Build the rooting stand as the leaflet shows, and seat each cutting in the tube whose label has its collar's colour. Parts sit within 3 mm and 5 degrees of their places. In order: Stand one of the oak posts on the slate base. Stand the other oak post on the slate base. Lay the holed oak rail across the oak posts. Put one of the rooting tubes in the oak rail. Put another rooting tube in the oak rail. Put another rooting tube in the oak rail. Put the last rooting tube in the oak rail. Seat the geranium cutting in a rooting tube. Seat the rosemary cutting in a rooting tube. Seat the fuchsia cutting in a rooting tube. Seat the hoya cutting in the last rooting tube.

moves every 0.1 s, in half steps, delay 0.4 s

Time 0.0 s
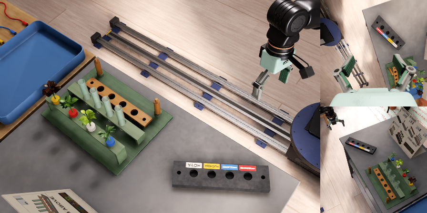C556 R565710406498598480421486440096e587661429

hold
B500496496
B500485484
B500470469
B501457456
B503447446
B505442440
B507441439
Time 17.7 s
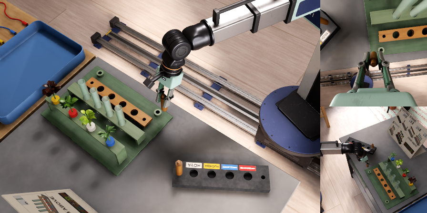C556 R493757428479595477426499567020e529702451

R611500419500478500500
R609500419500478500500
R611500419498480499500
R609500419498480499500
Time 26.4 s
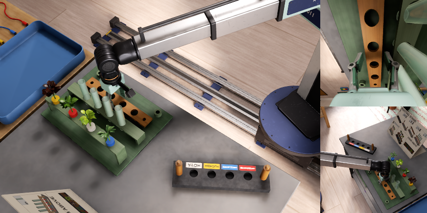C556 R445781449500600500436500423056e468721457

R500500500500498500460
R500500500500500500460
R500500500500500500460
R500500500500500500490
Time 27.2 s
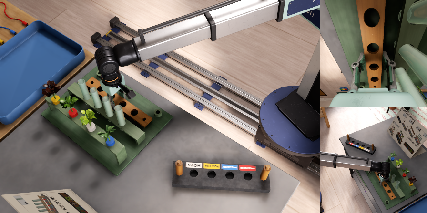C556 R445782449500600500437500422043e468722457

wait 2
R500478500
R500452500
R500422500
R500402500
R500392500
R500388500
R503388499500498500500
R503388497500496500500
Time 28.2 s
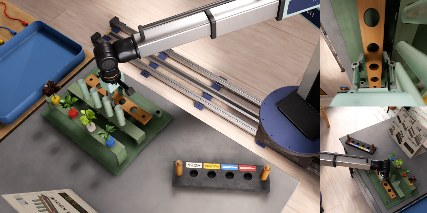C556 R445774449500600500437500422043e469713457

R517390486500492500500
R534398471500488500500
R562424448500484500500
R584452432500482500500
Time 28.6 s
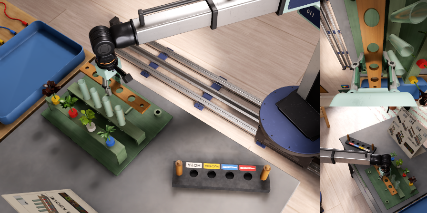C556 R445755449500600500437500422043e469696457

R598478420500482500500
R605490414500482500500
R607498413500482500500
R607500413500482500500
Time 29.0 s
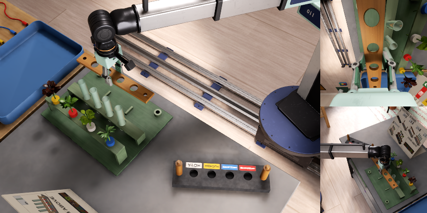C556 R451740444500600500443500418043e477684451

R607500413498482499500
R607500413499482497500
R607500413499482497500
R607500413500482500500
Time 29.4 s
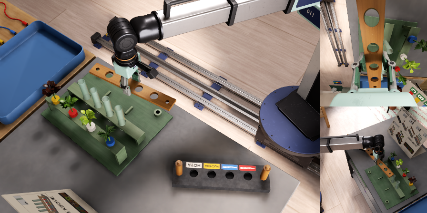C556 R471738428499600500453500412043e494683438

R605500413500482500500
R607500413500482500500
R605500413498480499500
R607500413498480499500
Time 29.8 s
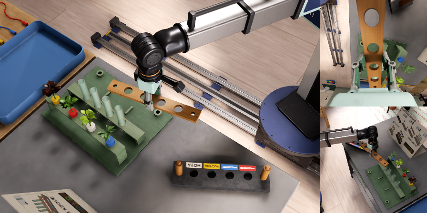C556 R486738415500600500461500408043e510683426

R607498413498482499500
R607500413500482500500
R607502413501482498500
R605508414501482498500
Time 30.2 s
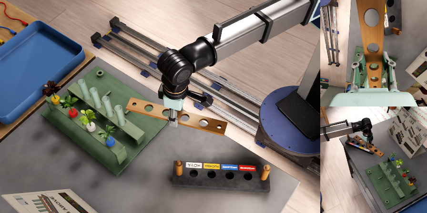C556 R504738400500600500472500404043e526683414

R592528424500482500500
R575550439498484499500
R550572460498486499500
R527582477498490499500
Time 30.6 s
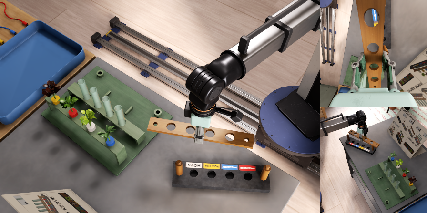C556 R522738385500600500482500402043e542684401

R513580490500492500500
R503566497500496500500
R500544500
R500520500
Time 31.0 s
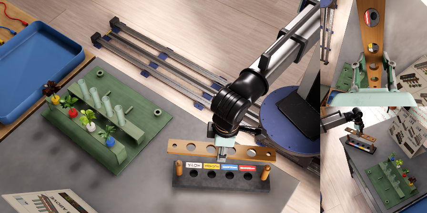C556 R534749375500600500492500400043e551693394

hold
hold
hold
hold
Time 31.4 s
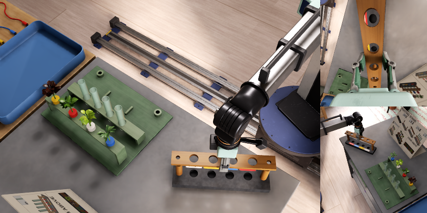C556 R535757375500600500494500400043e551700394

hold
R502508501
R504516502
R504522502
R504522502
R502524501
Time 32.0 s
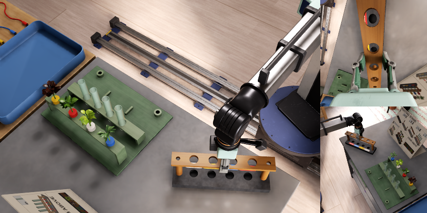C556 R535758375500600500493500400043e551701394

R500524500
hold
R500508500
hold
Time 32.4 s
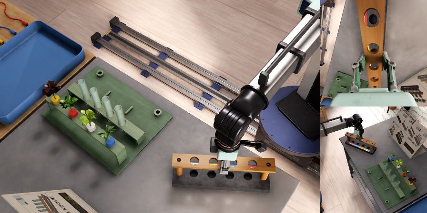C556 R535762375500600500493500400043e552704394

hold
hold
R500502500500500500515
hold
hold
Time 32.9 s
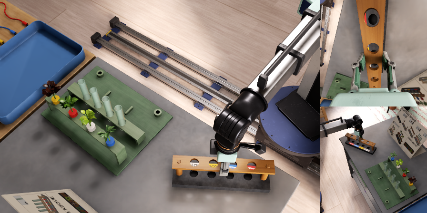C556 R535764375500600500493500400043e552706394

hold
hold
hold
R500476500500502500500
R497452501501506498486
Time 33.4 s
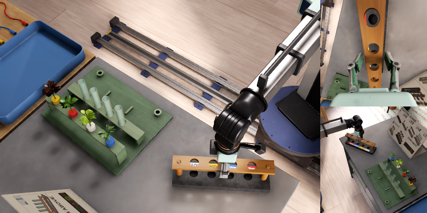C556 R535764375500600500493500400058e552706394

R489424506500526496500
R474410515499548493500
R448418530498566490500
R424436544496574489500
R405462555496578489500
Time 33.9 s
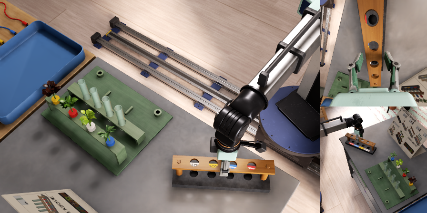C556 R535756376501600500485500401044e551700394

R394476559495578491500
R391484560493578491500
R391488562492576492500
R391490562492576494500
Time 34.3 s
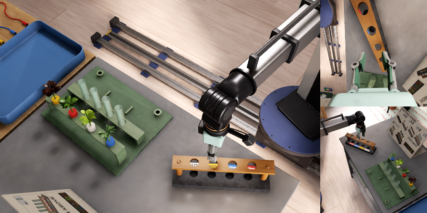C556 R522745383506600496446500416044e539690401

R391490562491576496500
R391488562491578496500
R391488562489578495500
R389488561488578497500
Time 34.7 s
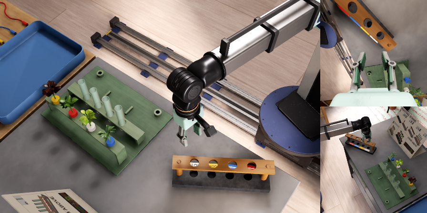C556 R506743392508599489418500443044e521689413

R389488561489576500500
R389488561488576502500
R391488562490576502500
R390488563489578504500
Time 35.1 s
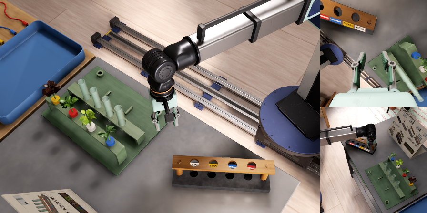C556 R485741403503598480400501490044e507687426

R390490563489578504500
R397504558491576507500
R408522552491570507500
R434540537493558506500
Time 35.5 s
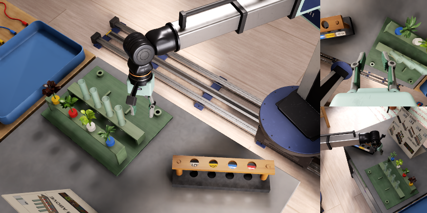C556 R469740413493597475404500529044e495686438

R463546521496544505500
R485534509498528504500
hold
hold
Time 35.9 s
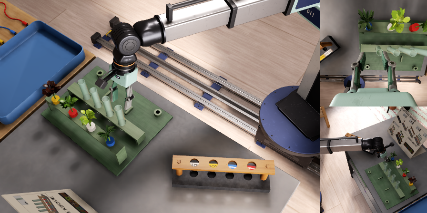C556 R453742422480595476424501565044e488689445

R500502500
hold
hold
hold
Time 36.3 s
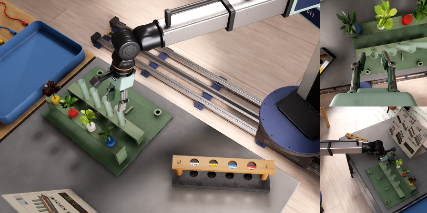C556 R451746423476594478432500574044e488693445

R500520500
R498538499
R499552497
R499554497
R501544498
R500534500
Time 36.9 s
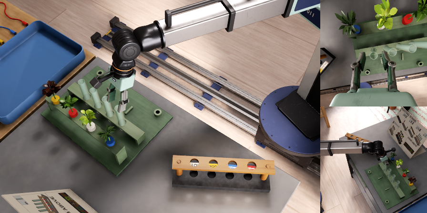C556 R451749423475594478432500574044e488696445

R500520500
hold
hold
R500500500500500500460
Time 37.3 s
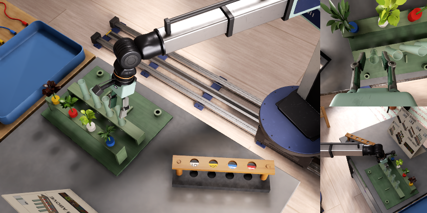C556 R451757422476594478432500574044e488703445

R500500500500500500460
R500500500500500500460
R500500500500500500475
hold
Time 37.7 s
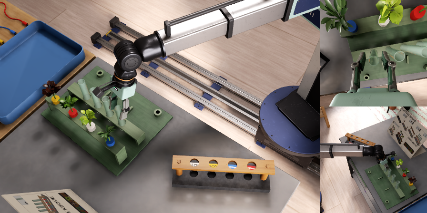C556 R451758422476594478432500574042e488704445

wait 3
R500478500
R500452500
R500422500500498500500
R503404499
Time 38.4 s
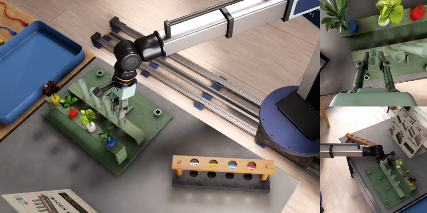C556 R451758422476594478432500574025e488704445

R513394495500494500500
R527392488500490500500
R555408474500486500500
R582428461500484500500
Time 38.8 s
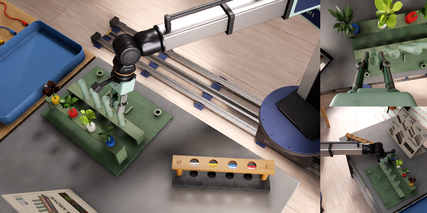C556 R451747422476594477432500573025e488694445

R606456452500484500500
R616474448500484500500
R622488444498484499500
R623492442498484499500
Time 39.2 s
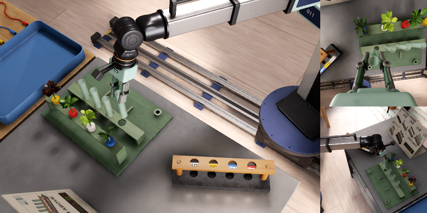C556 R459731419477594476427500568025e494680443

R625494443498484499500
R625492443500484500500
R625492443500484500500
R625492443501482498500
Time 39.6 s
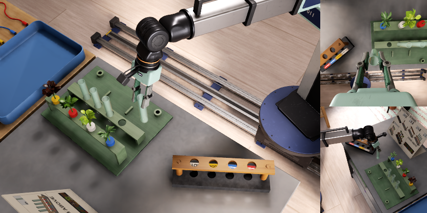C556 R481728408480594473420500561025e512678437

R625494443501482498500
R625494443501482498500
R625494443500484500500
R625494443498484499500
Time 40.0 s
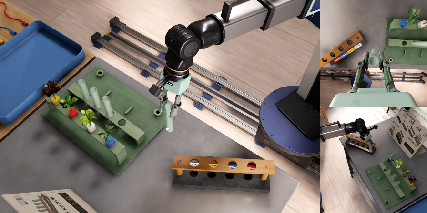C556 R499727400482594472416500554025e530677430

R625494443498484499500
R625494443498484499500
R625492443500484500500
R624494445500484500500
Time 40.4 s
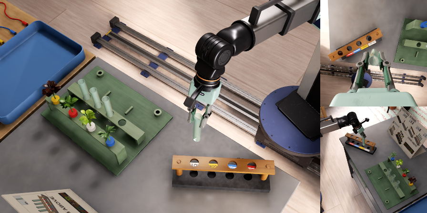C556 R520726390485594471411499545025e548676423

R619502447501484498500
R608516453499484497500
R576532465499486497500
R544542480
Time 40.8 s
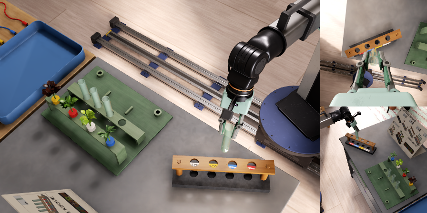C556 R544725379487594469407499536025e565675416

R517534492500494500500
R505520498500498500500
hold
hold
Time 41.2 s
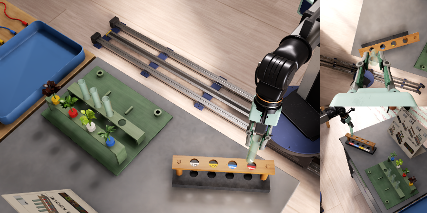C556 R556729374490594468404500529025e576679412

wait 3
R500508500
R501516498
R501524498
R501530498
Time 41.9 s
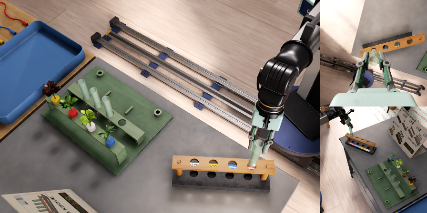C556 R556731373491594468404500529025e577681411

R500542500
R500556500
R500570500
R500576500
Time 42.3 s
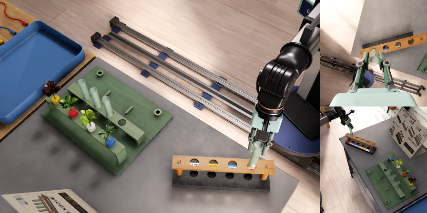C556 R556735373491594468404500529025e577684411

R500570500
R500558500
R500544500
R500536500
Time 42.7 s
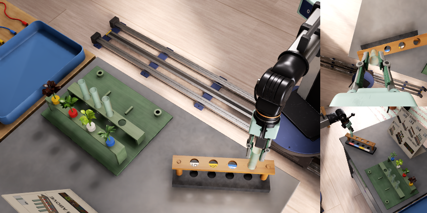C556 R556745373491594468404500529025e577693411

R500530500
R500526500
R500518500
hold
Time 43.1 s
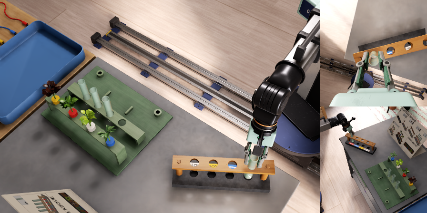C556 R556754373491594468404500529025e577700411

hold
hold
R500502500500500500515
hold
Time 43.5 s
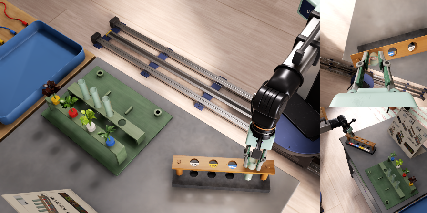C556 R556757373491594468404500529025e577703411

hold
hold
hold
hold
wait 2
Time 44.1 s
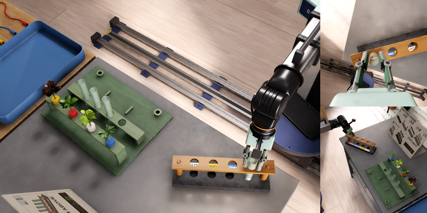C556 R556758373491594468404500529040e577703411

R500476500
R499450502500500500504
R489420506500504500500
R475406513500508500500
R442422529500512500500
R411448544500514500500
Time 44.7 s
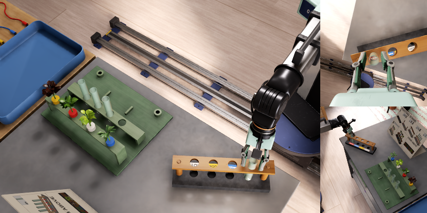C556 R556754373491594468404500529040e577701411

R388474556500516500500
R376488560500516500500
R375494562500518500500
R375496563500518500500
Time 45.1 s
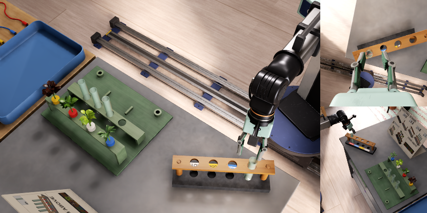C556 R549741377489594469406500534044e571690414

R375498563500518500500
R375498563499516502500
R375498563501516503500
R375496563501518503500
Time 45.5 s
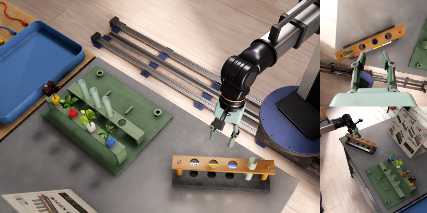C556 R528740387486594469410501543044e554688422

R375496563502518501500
R375496563500518500500
R375498562500516500500
R375498562499516502500
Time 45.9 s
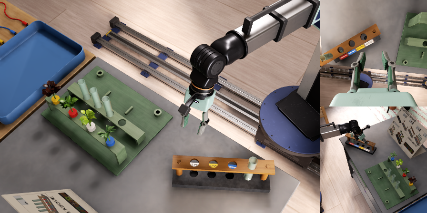C556 R507739398483594471414500551044e537688429

R375498562501518503500
R373496563501518503500
R373496563500518500500
R375496563500518500500
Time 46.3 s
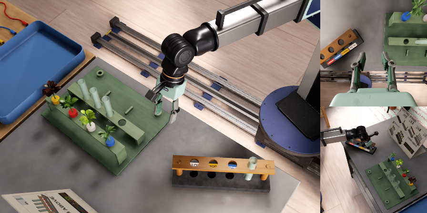C556 R486739408480594472420501560044e519687437

R375498563500516500500
R377500562501516503500
R382512560499516502500
R395526552499516502500
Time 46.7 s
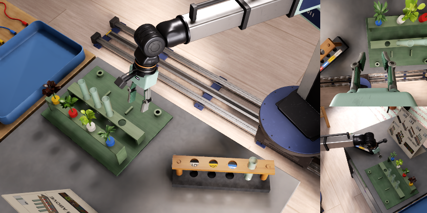C556 R465738419478594475426501568044e500686444

R425542537500514500500
R456550522502510501500
R483538510502506501500
R495520502
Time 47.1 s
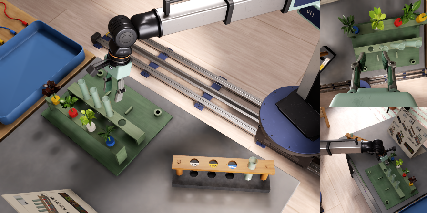C556 R445740429475594476433500574044e483688451

hold
hold
hold
hold
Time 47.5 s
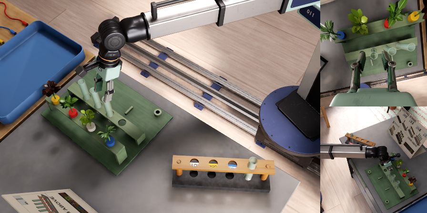C556 R440746432474594478436500577044e478693453

hold
R500518500
R500538500
R500552500
R500554500
R500544500
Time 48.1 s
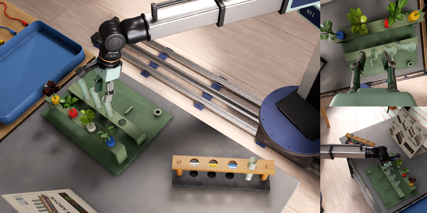C556 R440747432473594478436500577044e478694453

R500534500
R500520500
hold
R500502500
